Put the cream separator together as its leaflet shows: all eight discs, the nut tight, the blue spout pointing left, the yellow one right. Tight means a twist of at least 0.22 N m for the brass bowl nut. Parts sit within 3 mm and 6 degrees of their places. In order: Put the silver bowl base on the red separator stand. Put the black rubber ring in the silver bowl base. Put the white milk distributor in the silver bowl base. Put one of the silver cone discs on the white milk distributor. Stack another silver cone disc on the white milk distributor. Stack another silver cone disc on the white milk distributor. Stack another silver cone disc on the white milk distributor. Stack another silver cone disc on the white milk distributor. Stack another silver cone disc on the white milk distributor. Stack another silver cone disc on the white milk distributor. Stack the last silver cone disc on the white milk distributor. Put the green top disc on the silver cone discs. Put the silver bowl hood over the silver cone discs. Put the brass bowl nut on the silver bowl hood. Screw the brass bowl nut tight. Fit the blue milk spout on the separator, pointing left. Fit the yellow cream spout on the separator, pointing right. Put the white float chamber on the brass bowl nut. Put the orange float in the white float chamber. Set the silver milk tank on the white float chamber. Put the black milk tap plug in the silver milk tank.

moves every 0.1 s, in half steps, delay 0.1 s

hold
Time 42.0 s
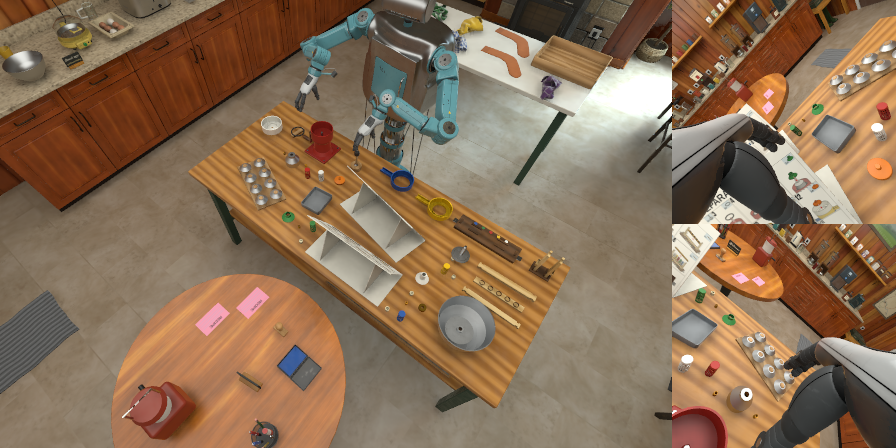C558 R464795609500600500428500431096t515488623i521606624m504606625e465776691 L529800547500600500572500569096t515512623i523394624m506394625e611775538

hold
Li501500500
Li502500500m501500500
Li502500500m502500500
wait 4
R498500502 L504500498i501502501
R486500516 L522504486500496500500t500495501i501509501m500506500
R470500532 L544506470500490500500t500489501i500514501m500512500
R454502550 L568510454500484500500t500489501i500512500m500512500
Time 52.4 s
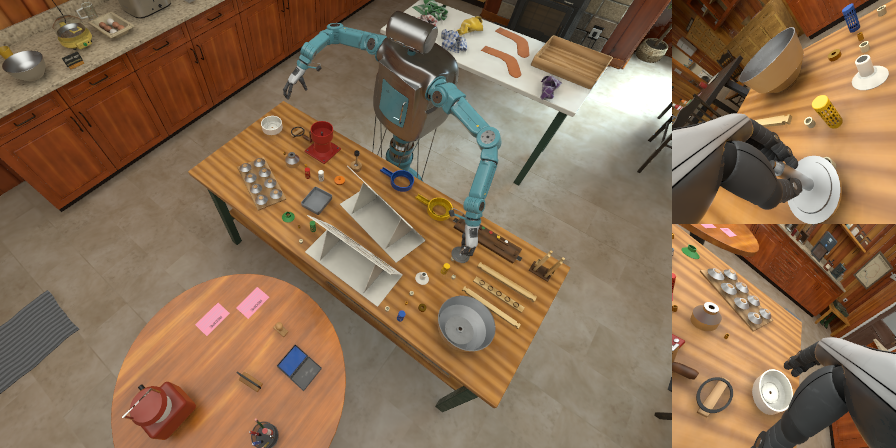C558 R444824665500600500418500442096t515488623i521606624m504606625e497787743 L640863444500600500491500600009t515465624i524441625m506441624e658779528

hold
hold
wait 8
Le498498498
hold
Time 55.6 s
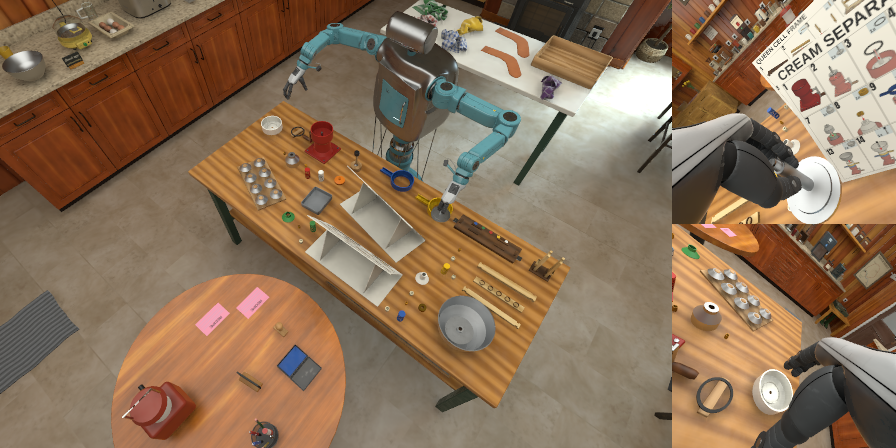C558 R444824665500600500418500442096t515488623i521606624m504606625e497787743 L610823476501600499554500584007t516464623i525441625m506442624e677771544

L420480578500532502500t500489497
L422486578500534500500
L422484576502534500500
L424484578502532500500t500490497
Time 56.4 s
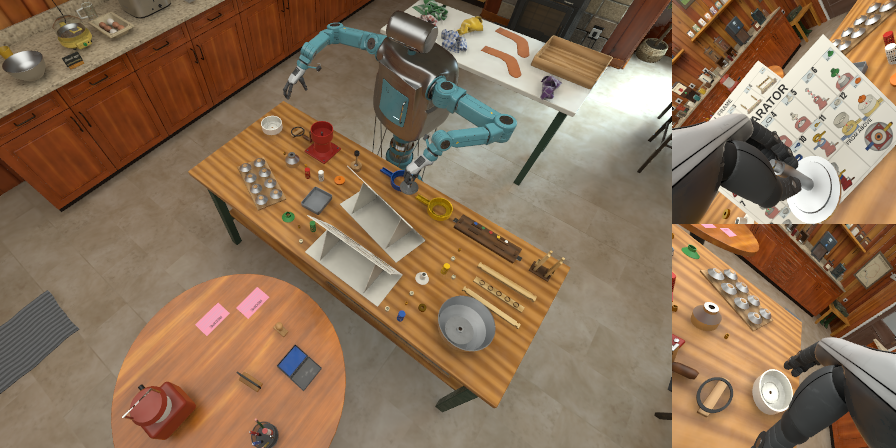C558 R444824665500600500418500442096t515488623i521606624m504606625e497787743 L578817509500600499587500550007t515464624i524441625m506442624e671771538

L424484578500532500500t501490497i499506498m500504498
L424484580500532500500t501488496i499507498m500505498
L424484578502532500500
L424484578502532500500
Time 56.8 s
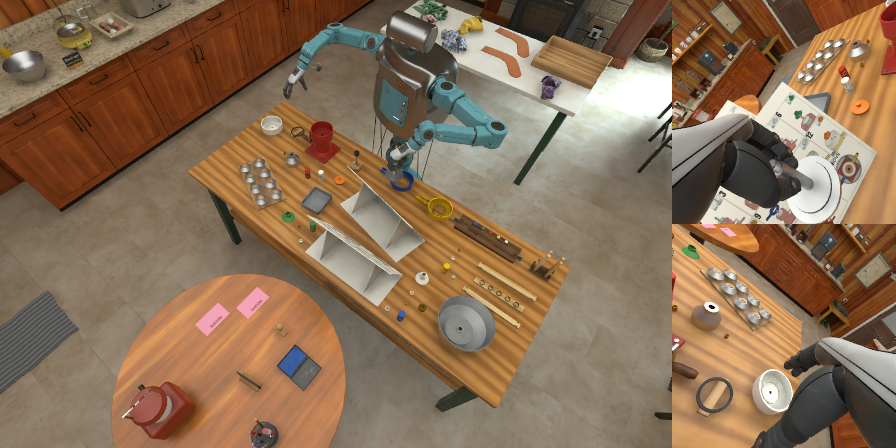C558 R444824665500600500418500442096t515488623i521606624m504606625e497787743 L562813526500600500596500528007t515464624i524441625m506442624e659771529

L424484576500532500500
L424482578500532502500t501490497e410492466
L424484578500532502500e406486473
L424486578500532500500i498506498m500504498
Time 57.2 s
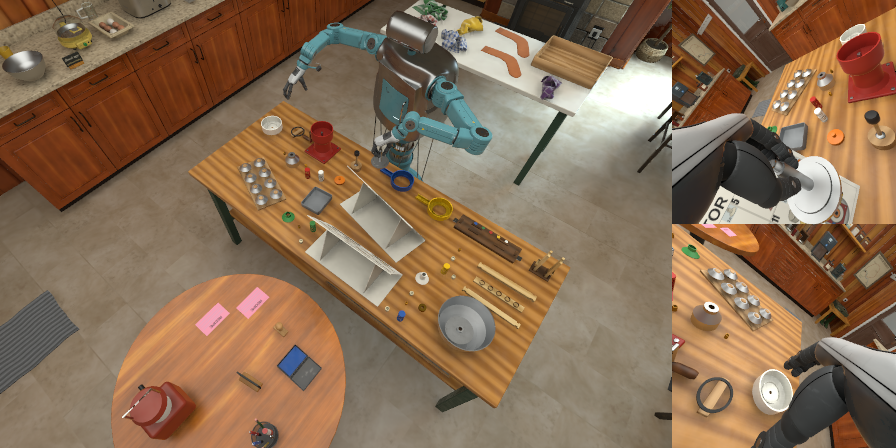C558 R444824665500600500418500442096t515488623i521606624m504606625e497787743 L546810542500600500600500505007t515464624i524441625m506443624e641771521

L424490578500532500500t501491497
L424496578500532502500i498505498
L424504578502532502500m500503498
L424508578502532500500e396500509
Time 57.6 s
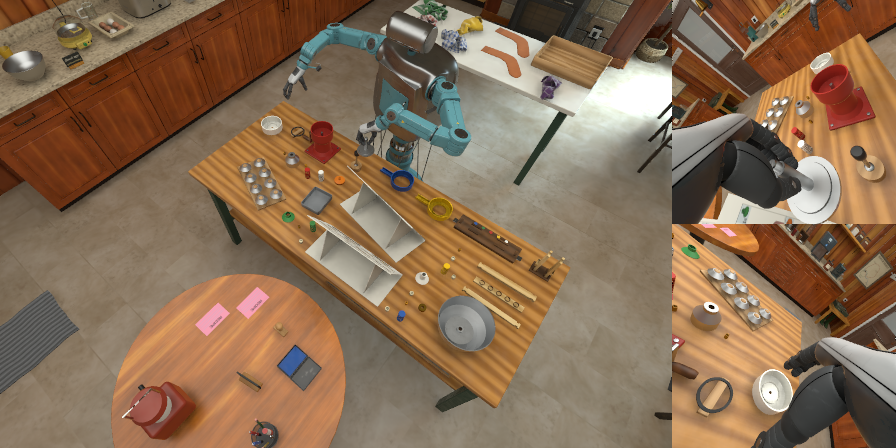C558 R444824665500600500418500443096t515488623i521606624m504606625e497787743 L530809559500600499598500482007t515464624i524441625m506443624e619769518

L424510578500532500500e396500517
L424512578500532502500t501489496i499507497m500505498e398504525
L424514578500532502500i499508497e400508533
L424512576500532502500t502488496e402508541
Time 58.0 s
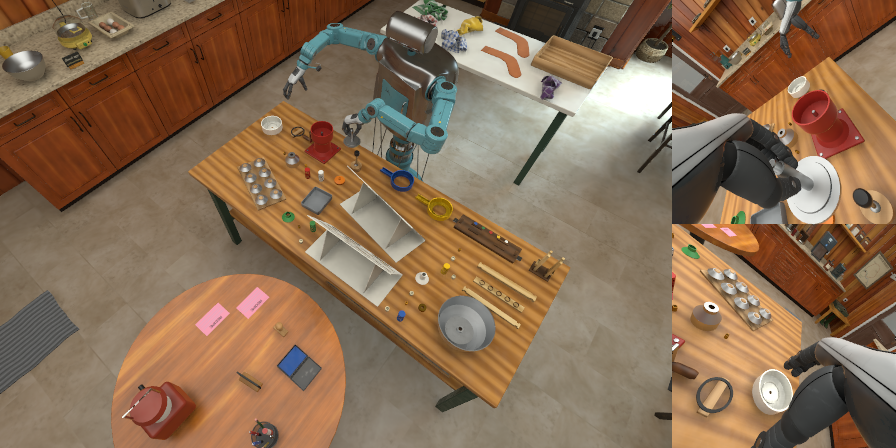C558 R444824665500600500418500442096t515488623i521606624m504606625e497787743 L514811576500600500591500459007t515464623i524441625m506442624e596770521

L426512576500532502500e408510546
L426514578500532502500e410512554
L424514578500532502500e410514564
L424512578500532500500e414516572
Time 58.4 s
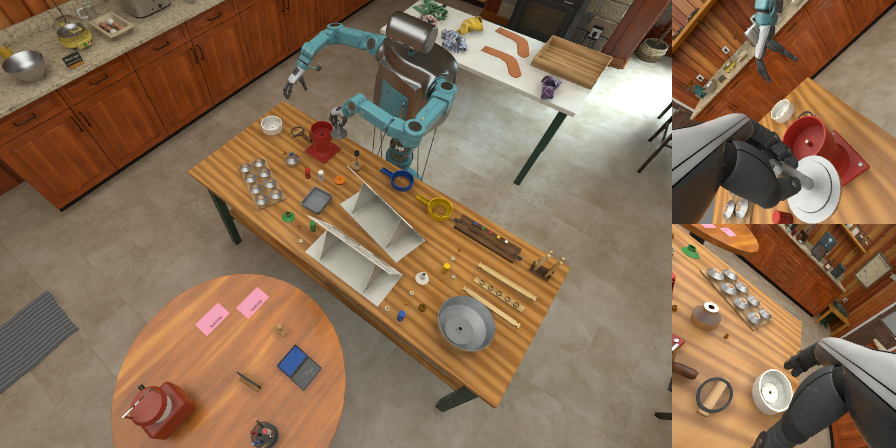C558 R444824665500600500418500443096t515488623i521606624m504606625e497787743 L498814592500600500579500439007t515464623i524441625m506442624e576772532

L424512578500532500500e418516582
R500500500 L428512574500530502500e424514588
L438510564500526502500e442512582
L454508548500520502500e458500566
